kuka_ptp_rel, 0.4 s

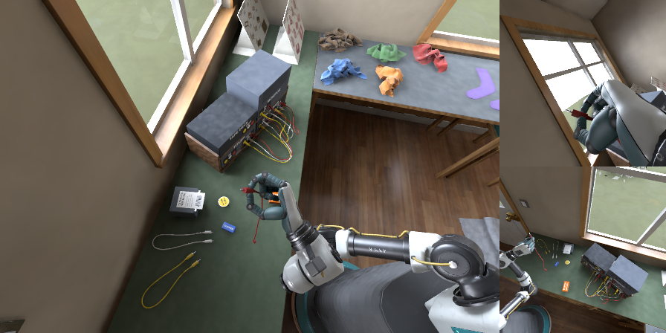R joints 39 31 114 -56 -83 98, 436 -510 583, 73 -68 -8, -57 -67 48, 1, tips 18 34 106, 19 56 109, 6 45 64, -10 43 56, -22 42 51. Torso joints 345. Base. Camera 526 -330 1054, -22 -43 -88, -91 41 3

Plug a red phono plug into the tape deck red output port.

PTP_REL {A1 -0.37, A2 0.85, A3 0.01, A4 0.70, A5 -0.37, A6 0.61}
GRIP(0.0)
SET_base({forward -5.5, left -37.7, turn_left -2.36})
